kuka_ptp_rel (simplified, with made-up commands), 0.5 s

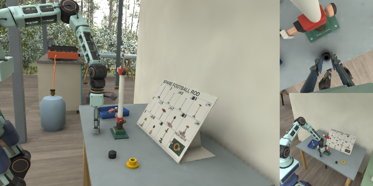R joints -18 70 -38 102 74 37 -53, 485 -106 26, 0 0 -100, -25 -97 0, 28. Torso joints 407. Base. Camera 312 -1081 453, 36 90 -23, 93 -35 7

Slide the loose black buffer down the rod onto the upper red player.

PTP_REL {A1 -1.25, A2 -0.89, A3 -1.65, A4 0.81, A5 -0.19, A6 1.38, A7 0.35}
GRIP(17.8)
SET_torso({t1 1.0})
